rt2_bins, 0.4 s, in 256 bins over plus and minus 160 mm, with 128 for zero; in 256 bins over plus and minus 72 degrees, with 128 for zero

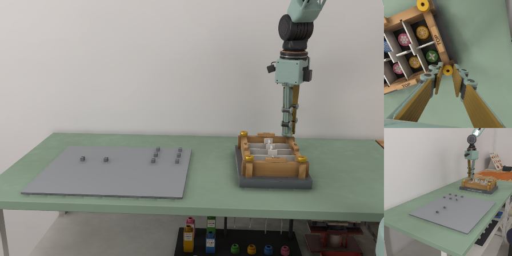R 567 -334 106, 0 0 -100, 17 -99 0, 25. Base. Camera -93 950 530, 62 -73 -29, -76 -65 0

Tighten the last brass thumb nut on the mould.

0 128 128 129 129 128 85 197 128 128 128
